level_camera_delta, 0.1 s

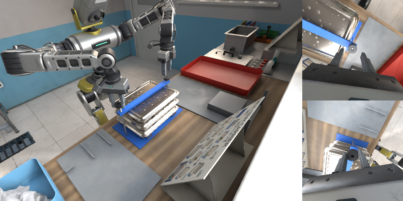R -170 429 543, 0 100 0, -98 0 22, 33. L 56 414 796, 0 100 0, 49 0 87, 52. Base. Camera 1448, -4 61 79, 100 7 0

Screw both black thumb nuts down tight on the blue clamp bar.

R501514508500498500490 L500521500 B500500500
